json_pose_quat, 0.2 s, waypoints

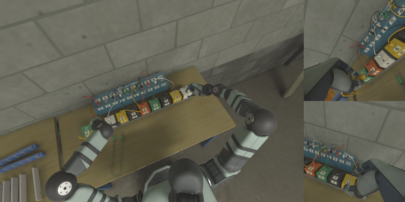R 506 -305 1069, 7 57 -82, 99 -13 -1, 16, tips 12 19 104, 13 59 105, 5 36 62, -8 34 56. L 511 242 1068, -6 20 -98, -97 -25 0, 3, tips 13 -29 104, 13 -50 105, 6 -38 52, -8 -37 47. Base. Camera 120 28 1915, 45 -12 -89, -37 -93 -6
{"right": {"position": [0.506, -0.305, 1.069], "rotation": [0.201, -0.718, -0.627, -0.224], "gripper": 0.016, "thumb": [0.012, 0.019, 0.104], "index": [0.013, 0.059, 0.105], "middle": [0.005, 0.036, 0.062], "ring": [-0.008, 0.034, 0.056]}, "left": {"position": [0.511, 0.242, 1.068], "rotation": [0.061, -0.788, 0.608, 0.082], "gripper": 0.003, "thumb": [0.013, -0.029, 0.104], "index": [0.013, -0.050, 0.105], "middle": [0.006, -0.038, 0.052], "ring": [-0.008, -0.037, 0.047]}, "base": [0.000, 0.000, 0.000]}

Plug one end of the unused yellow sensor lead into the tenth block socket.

{"right": {"position": [0.506, -0.305, 1.068]}, "left": {"position": [0.500, 0.227, 1.105], "rotation": [0.125, -0.666, 0.726, 0.115], "gripper": 0.000, "thumb": [0.014, -0.039, 0.101], "index": [0.014, -0.040, 0.102], "ring": [-0.008, -0.036, 0.047]}}
